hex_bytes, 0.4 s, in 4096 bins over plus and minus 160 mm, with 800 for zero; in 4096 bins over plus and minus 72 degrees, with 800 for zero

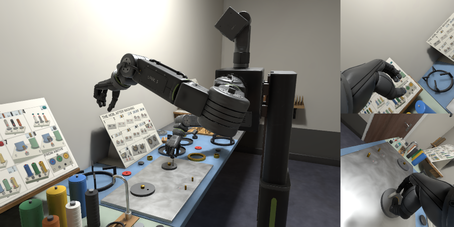R 19 496 1215, -6 100 -5, -51 -7 -86, 6, tips 14 26 91, 15 52 92, 5 37 62, -8 34 56, -17 33 50. L -213 155 835, -28 94 20, 76 35 -55, 22, tips 13 -22 104, 20 -56 105, 5 -56 105, -8 -34 55, -18 -33 50. Base. Camera 555, 0 21 98, 100 0 0

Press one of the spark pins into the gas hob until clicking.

7F77F3865800800800ECC8008008007F2809806800800800800800800800800800800800800800800800BBE800800800800800800800800800800800800800800800800800800
